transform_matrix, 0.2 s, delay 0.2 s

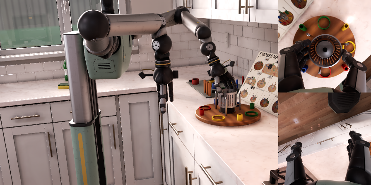R 338 -359 192, 0 0 -100, 0 100 0, 126, tips 0 -75 145, 23 74 147, 0 74 147, -23 74 147. L 616 36 129, 37 -21 -91, -52 -86 -1, 86, tips 0 54 145, 23 -45 146, 0 -49 146, -23 -46 146. Base. Camera 448 -1605 573, -16 95 -26, 99 15 -7
right matrix: -1.000 0.001 -0.003 0.338 0.001 1.000 0.000 -0.359 0.003 0.000 -1.000 0.192; gripper: 0.126; thumb: 0.000 -0.075 0.145; index: 0.023 0.074 0.147; middle: 0.000 0.074 0.147; ring: -0.023 0.074 0.147
left matrix: 0.771 -0.518 0.370 0.616 -0.474 -0.855 -0.210 0.036 0.425 -0.014 -0.905 0.129; gripper: 0.086; thumb: 0.000 0.054 0.145; index: 0.023 -0.045 0.146; middle: 0.000 -0.049 0.146; ring: -0.023 -0.046 0.146
base: 0.000 0.000 0.000

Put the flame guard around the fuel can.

right matrix: -1.000 0.001 -0.003 0.338 0.001 1.000 -0.001 -0.359 0.003 -0.001 -1.000 0.192
left matrix: 0.771 -0.518 0.371 0.616 -0.474 -0.855 -0.210 0.036 0.426 -0.014 -0.905 0.108; gripper: 0.071; thumb: 0.000 0.046 0.145; index: 0.023 -0.043 0.146; middle: 0.000 -0.044 0.146; ring: -0.023 -0.043 0.146
